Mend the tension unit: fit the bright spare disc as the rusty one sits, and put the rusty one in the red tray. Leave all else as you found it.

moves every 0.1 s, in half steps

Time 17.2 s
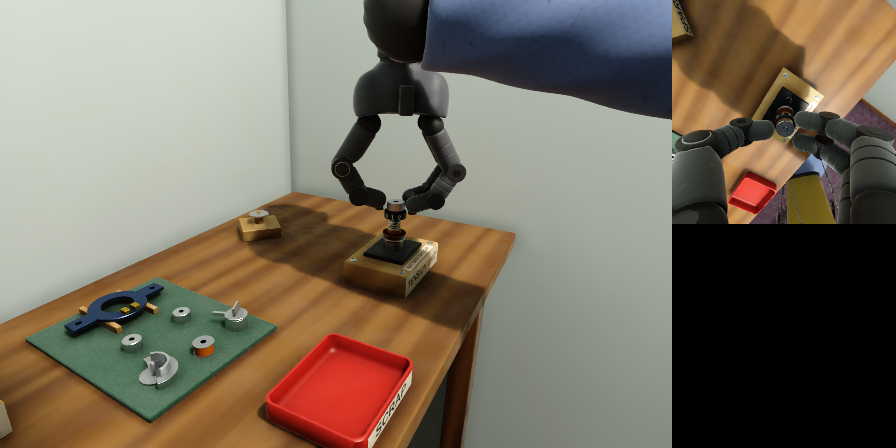C522 R519550388500600500600500491022t500477659i515522660m485522660e604509304

R499496498500594500500e494500501
R500496500500596500500e494500501
R500496500500574500500
R499496498500536500500e495500498
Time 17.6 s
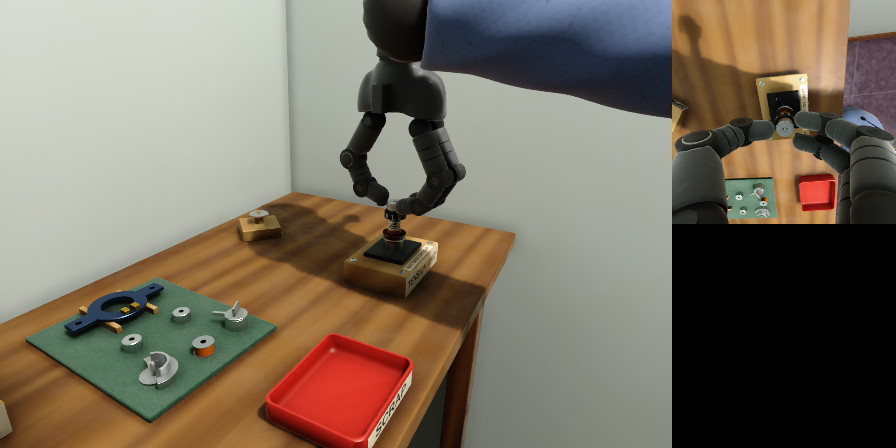C522 R519550388500600500577500436022t500477659i515522660m485522660e604509305

hold
hold
hold
R499498498500496500500t500505500i500495500m500495500
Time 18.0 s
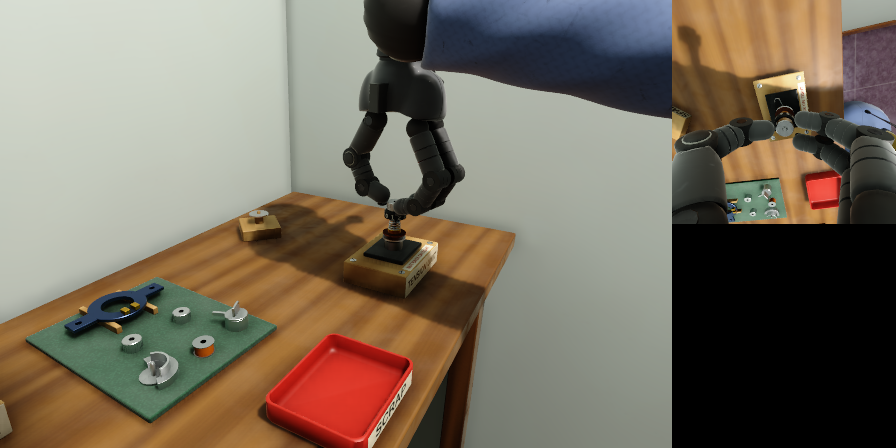C522 R519550388500600500571500430022t500477659i515522660m485522660e603509304

R499498498500492500500e489506487
Ri500495500m500494500e489508483
Rt500498500i500495500m500494500
R498496496502498499500i500495500m500495500
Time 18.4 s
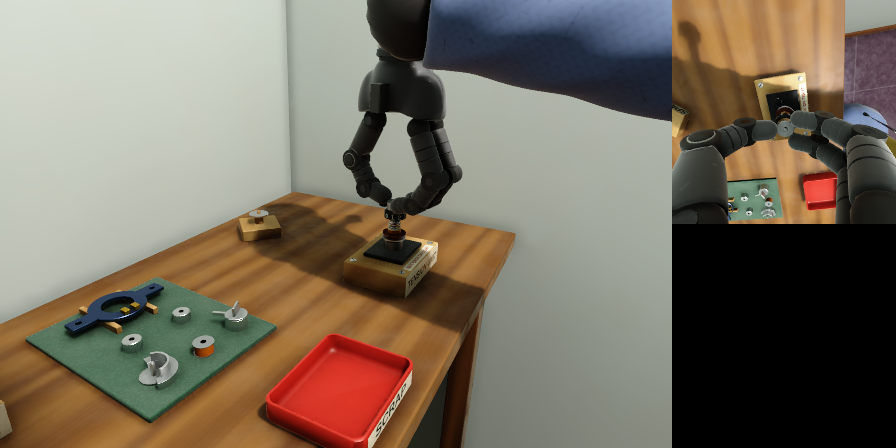C522 R519550388500600500573500432013t500480659i515516660m485516661e602510302

Ri500495500m500498500
R499498498501498502500t500502499i500499499m500499499
R499498498500490500500t500505498i500498498m500497498
R498498496500450500500t500507497i500497497m500495497
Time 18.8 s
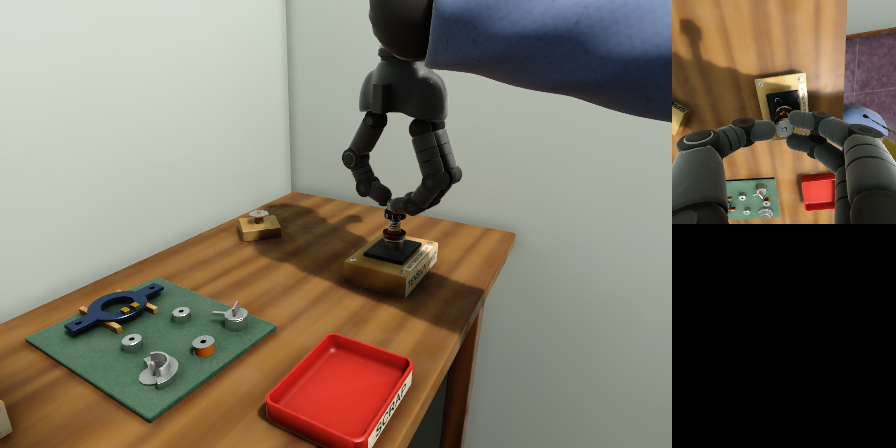C522 R519550388500600500576500435011t500480658i515514660m485514660e602511302

R498496496500408500500t500505498m500496498
R498496496502386499500t500505498i500495498m500495497
R498496496502380499500t500506498m500494497
R498496496502380499500
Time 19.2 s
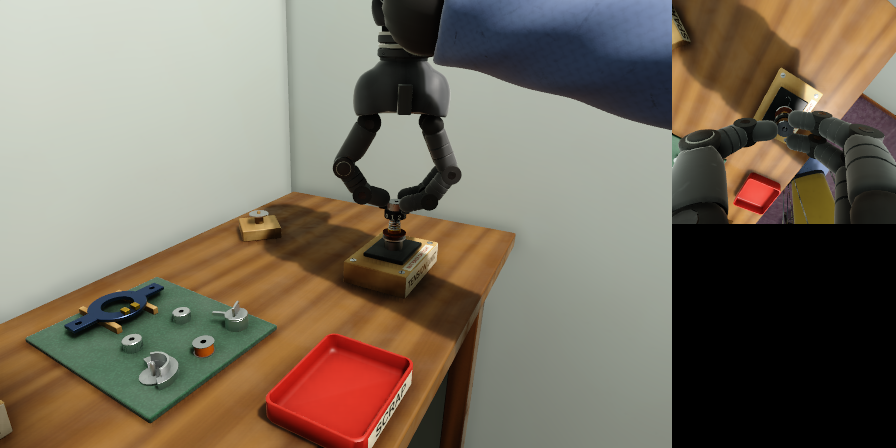C522 R519550388500600500600500506010t500482658i515514660m485514660e599514293

R498498496502380499500t500505498
R500498496502380499500t500505498i500494497m500493497
R500498496500382500500
R500498496499382498500
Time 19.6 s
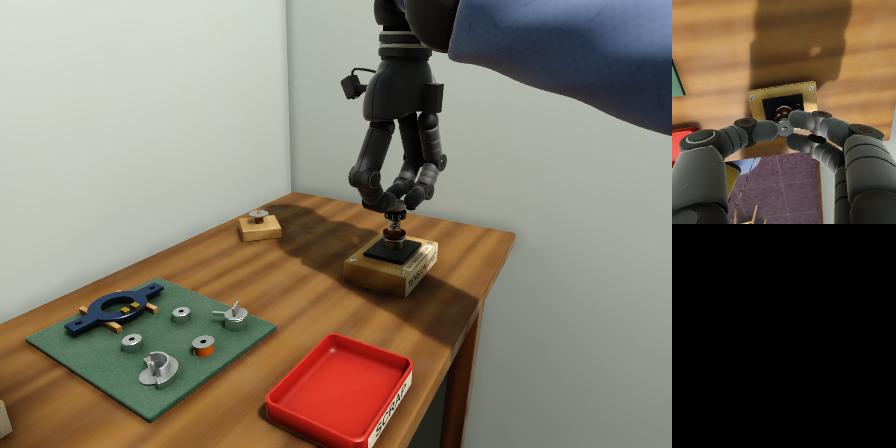C522 R519550387500600500559500581010t500482658i515514660m485514661e593517285

R500498496501384497500
R500498496502394499500
R500498496500408500500
R500498496500410500500
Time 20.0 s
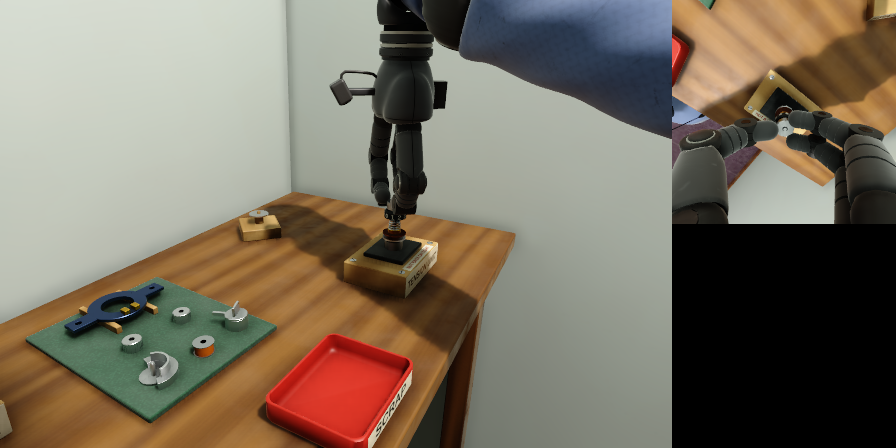C522 R519550387500600500484500599009t500482658i515514661m485514661e587518280

R501498497499398498500
R501498497501392497500
R501498497502400499500
R501498497500410500500
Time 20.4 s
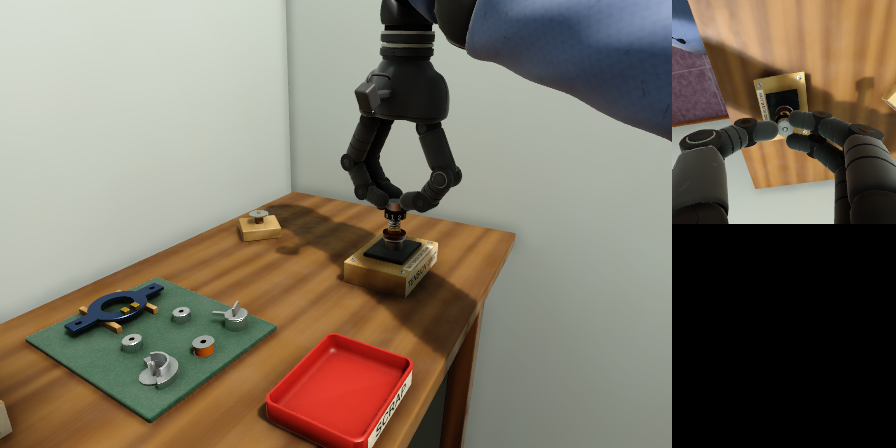C522 R519550387500600501421499561009t500482658i515514660m485514661e581518277

R501500497499414498500e486494503
R499500498501414497500e501496506
R501498497501416497500e504498507
R501498497499416498500e503500505
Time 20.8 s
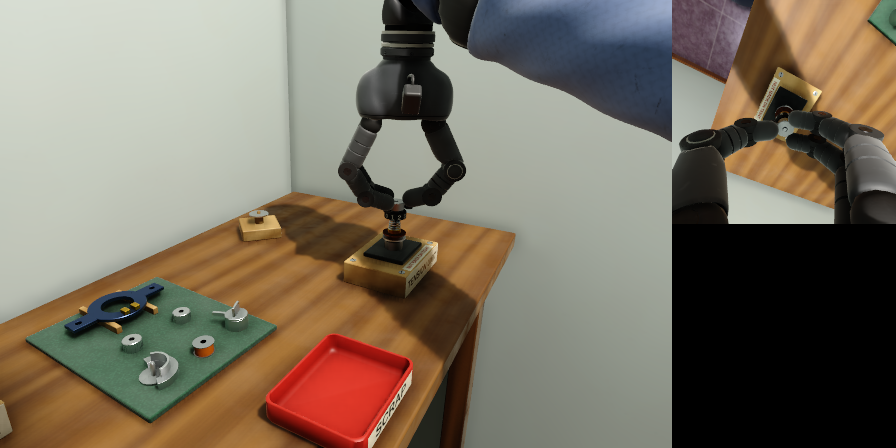C522 R520550388500600501401500510009t500482658i515514660m485514661e579517276

R499500498499416498500e504500507
R499498498502416499500e505498506
R499498498502416499500e504498505
R499498498499416498500e498498505
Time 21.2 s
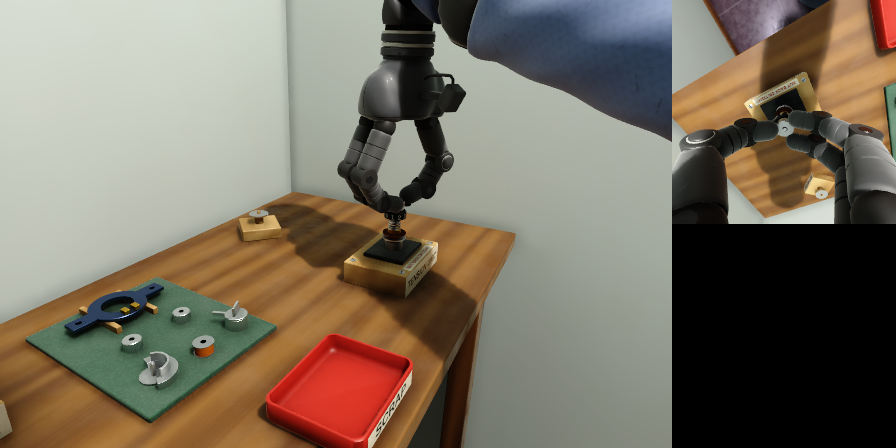C522 R519550388500600500418500443009t500482658i515514660m485514661e579517277

R499498498499414498500e496498506
R498498496502416499500e500498504
R498498496502414499500e504498503
R499498498502416499500e503498505
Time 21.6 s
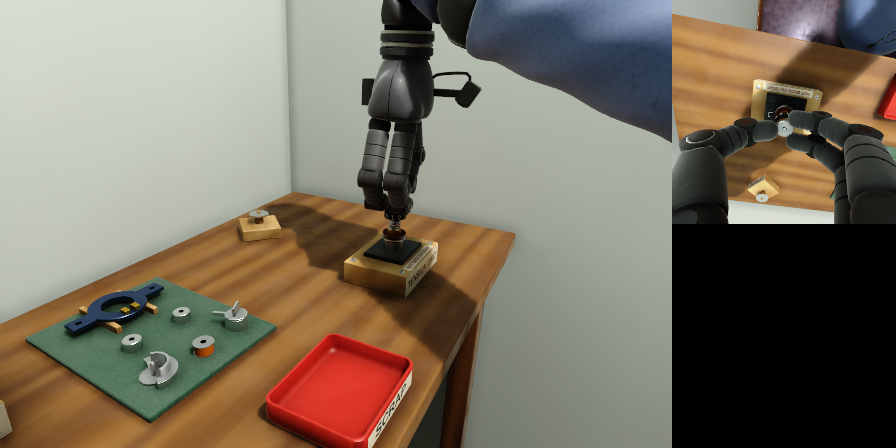C522 R519550388500600500468500405009t500482658i515514660m485513661e579517277

R499498498501416497500e501500506
R498498496501416497500e498500505
R499498498500430500500m500493496e503498505
R499498498500464500500
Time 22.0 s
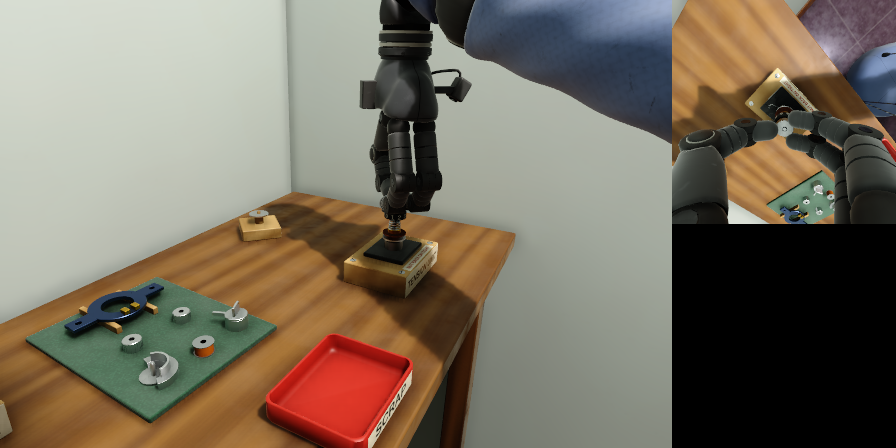C522 R519550388500600500520500402009t500481658i515514660m485513661e578517277

hold
hold
R499498498500504500500t500505498i500496498m500494496
R499498498500506500500t500502499i500498499m500498498
